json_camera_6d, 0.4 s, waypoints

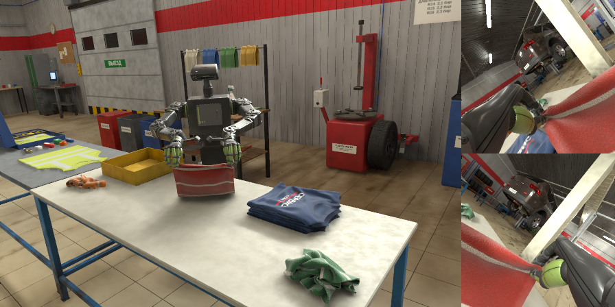R -256 55 1609, 3 93 -37, -6 -37 -93, 0, tips 17 38 125, 21 53 126, 9 52 127, -13 47 121, -27 49 109. L -4 45 1604, 10 93 -36, -2 36 93, 0, tips 16 -38 124, 20 -54 126, 7 -53 127, -13 -47 122, -28 -49 109. Base. Camera 729, -6 -96 -29
{"right": {"position": [-0.256, 0.055, 1.609], "rotation": [0.998, -0.049, -0.041, -0.056, -0.371, -0.927], "gripper": 0.000, "thumb": [0.017, 0.038, 0.125], "index": [0.021, 0.053, 0.126], "middle": [0.009, 0.052, 0.127], "ring": [-0.013, 0.047, 0.121], "little": [-0.027, 0.049, 0.109]}, "left": {"position": [-0.004, 0.045, 1.604], "rotation": [-0.995, 0.086, -0.056, -0.021, 0.360, 0.933], "gripper": 0.000, "thumb": [0.016, -0.038, 0.124], "index": [0.020, -0.054, 0.126], "middle": [0.007, -0.053, 0.127], "ring": [-0.013, -0.047, 0.122], "little": [-0.028, -0.049, 0.109]}, "base": [0.000, 0.000, 0.000]}

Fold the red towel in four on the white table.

{"right": {"position": [-0.256, 0.052, 1.650], "rotation": [0.998, -0.049, -0.041, -0.056, -0.371, -0.927], "gripper": 0.000, "thumb": [0.020, 0.075, 0.105], "index": [0.019, 0.031, 0.115], "middle": [0.005, 0.038, 0.119], "ring": [-0.013, 0.047, 0.122], "little": [-0.027, 0.050, 0.109]}, "left": {"position": [-0.005, 0.043, 1.646], "rotation": [-0.995, 0.086, -0.056, -0.021, 0.359, 0.933], "gripper": 0.000, "thumb": [0.020, -0.074, 0.105], "index": [0.020, -0.032, 0.116], "middle": [0.005, -0.039, 0.119], "ring": [-0.013, -0.048, 0.122], "little": [-0.028, -0.049, 0.109]}, "base": [0.000, 0.000, 0.000]}
